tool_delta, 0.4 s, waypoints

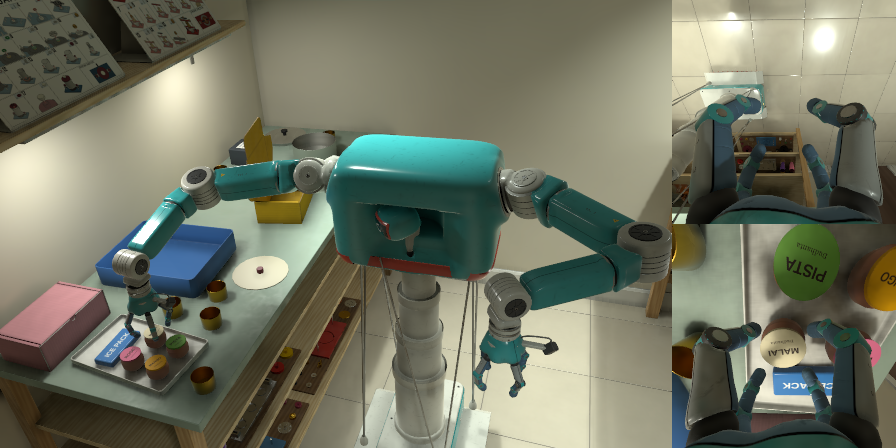R -581 1021 1198, 0 100 0, -89 0 -45, 67, tips 0 -41 123, 41 0 123, 0 40 123, -41 0 123. L 264 913 850, 0 100 1, 41 0 -91, 68, tips 0 41 123, 41 0 123, 0 -40 123, -40 0 123. Base. Camera 1084, -4 52 85, 100 8 0

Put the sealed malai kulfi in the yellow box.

R500501530500500500501t500500500i499500500m500500500r501500500 L500500500500500500501t500500500i501500500m500500500r500500500 B500500500
